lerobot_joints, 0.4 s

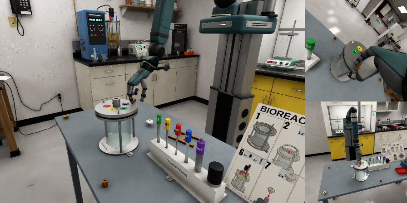R joints -9 70 99 -26 -1, 602 105 203, 0 -1 -100, 98 17 0, 17, tips 19 25 124, 15 72 125, 7 44 74. Torso joints 968. Base. Camera 867 817 478, -40 -85 -35, -90 43 1
{"j1.pos": -9.4, "j2.pos": 70.1, "j3.pos": 98.6, "j4.pos": -25.8, "j5.pos": -0.6, "grip.pos": 18, "thumb_x.pos": 18.9, "thumb_y.pos": 25.5, "thumb_z.pos": 124.0, "index_x.pos": 15.0, "index_y.pos": 71.6, "index_z.pos": 125.1, "middle_x.pos": 6.6, "middle_y.pos": 44.0, "middle_z.pos": 74.4, "t1.pos": 967.7, "forward.pos": 0.0, "left.pos": 0.0, "turn_left.pos": 0.0}

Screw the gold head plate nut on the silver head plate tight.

{"j1.pos": -6.5, "j2.pos": 69.8, "j3.pos": 99.9, "j4.pos": -27.0, "j5.pos": -0.3, "grip.pos": 22, "thumb_x.pos": 15.6, "thumb_y.pos": 21.6, "thumb_z.pos": 123.9, "index_x.pos": 14.9, "index_y.pos": 71.5, "index_z.pos": 125.1, "middle_x.pos": 6.6, "middle_y.pos": 44.0, "middle_z.pos": 74.5, "t1.pos": 967.7, "forward.pos": 0.0, "left.pos": 0.0, "turn_left.pos": 0.0}
